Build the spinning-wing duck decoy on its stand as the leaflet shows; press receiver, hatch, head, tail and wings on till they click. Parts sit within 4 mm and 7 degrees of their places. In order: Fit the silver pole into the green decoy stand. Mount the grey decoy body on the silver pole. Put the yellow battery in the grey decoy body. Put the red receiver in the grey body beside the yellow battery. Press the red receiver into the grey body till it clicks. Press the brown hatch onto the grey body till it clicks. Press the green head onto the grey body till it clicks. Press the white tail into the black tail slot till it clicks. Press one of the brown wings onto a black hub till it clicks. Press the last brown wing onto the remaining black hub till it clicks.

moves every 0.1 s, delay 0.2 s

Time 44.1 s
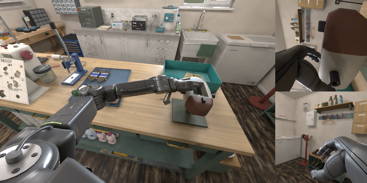C543 R641600277529561574588452506034t512516604i520562605m505562605r492533555l482532550e587615177 L567597360544567560410538523070t513502605i520420605m505419605r492466555l482467549e454581328 E527542

L499455499
hold
hold
hold
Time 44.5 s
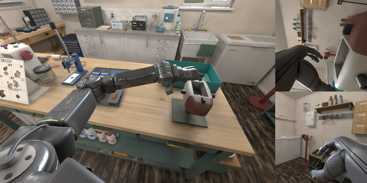C543 R641600277529561574588452506034t512516604i520562605m505562605r492533555l482532550e587615177 L567582360544567560410538523070t513502605i520420605m505419605r492466555l482468550e454573330 E527542

hold
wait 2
Lt500501500i499498500m500506499
Lt500504500i496495500m499526492
Lt500506499i494493499m499537476
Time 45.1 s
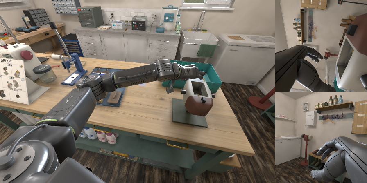C543 R641600277529561574588452506034t512516604i520562605m505562605r492533555l482532550e587615177 L567582360544567560410538523070t513502605i520419605m505421605r492466555l482468550e454572330 E527542

Lt500507499i494494499m500535465
Lm501519467
hold
hold
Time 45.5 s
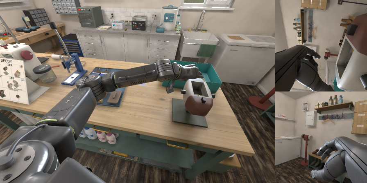C543 R641600277529561574588452506034t512516604i520562605m505562605r492533555l482532550e587615177 L567582360544567560410538523061t513510603i514411604m505462571r492466555l482468550e454572330 E527542

Lm500501497
L498499500501500499500
L496498504501499498500m500500499
L490497515501496494500
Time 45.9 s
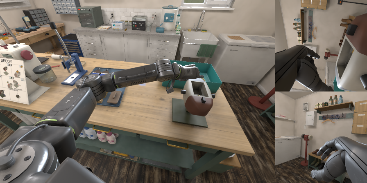C543 R641600277529561574588452506034t512516604i520562605m505562605r492533555l482532550e587615177 L567582360544567560410538523061t513511603i513411604m505464563r492466555l482468550e454572330 E527542

L480497531501492488500
L465498550502487482500
L445502566505483478500e466534486
L421509578508480477500e455539480
